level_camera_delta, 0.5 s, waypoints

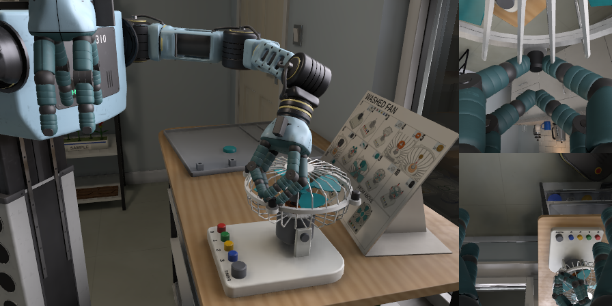R -181 112 457, 0 100 0, -23 0 97, 112, tips 19 -66 131, 19 66 131, -19 66 131, -19 -66 131. L 72 293 601, -30 81 -50, 84 -3 -55, 7, tips 19 12 130, 19 -11 130, -19 -5 130, -19 5 130. Base. Camera 483, 0 34 94, 100 -1 0

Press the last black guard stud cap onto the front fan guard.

R500500500i500500500 L499510500500500500493t500474484i500539471m500536470r500464470 B500500500
